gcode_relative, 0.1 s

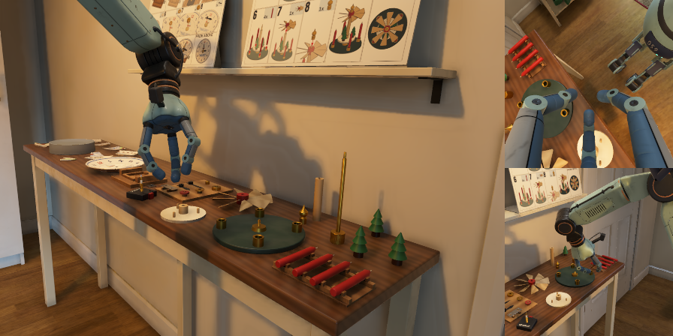R 370 -6 139, -20 -46 -86, -33 86 -38, 33, tips 0 -28 147, 20 12 147, -20 12 147. Base. Camera -22 -582 305, 71 67 -22, 69 -72 4

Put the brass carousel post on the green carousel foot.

G91 G1 X7.1 Y-10.1 Z-0.9 A2.2 B-1.2 C-5.3 S16.2
M100 (thumb) 0.0 -1.9 -1.9
M100 (index) -8.6 -4.5 -4.0
M100 (middle) 8.6 -4.5 -4.0
